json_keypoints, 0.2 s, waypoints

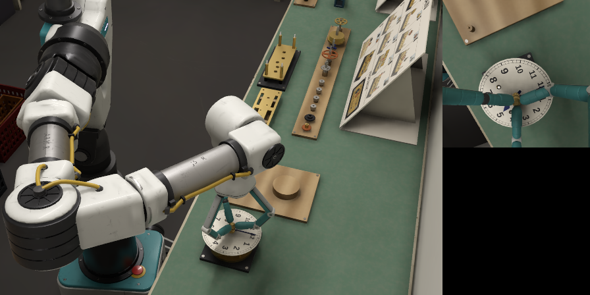R 378 -312 47, 0 0 -100, 39 -92 0, 10, tips 0 -10 166, 10 7 167, -10 6 166. Camera 407 -1067 983, -5 73 -68, 100 7 0
{"arm": {"points": [377.7, -312.2, 167.0, 372.1, -298.1, 47.0, 383.8, -326.0, 47.0], "thumb": [0.0, -10.4, 165.5], "index": [10.5, 6.8, 166.5], "middle": [-9.8, 6.5, 166.4]}}

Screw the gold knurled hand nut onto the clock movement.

{"arm": {"points": [378.7, -312.5, 166.8, 366.3, -303.5, 46.8, 391.2, -320.7, 46.7], "thumb": [0.0, -9.7, 165.7], "index": [10.5, 6.7, 166.4], "middle": [-10.4, 6.5, 166.4]}}
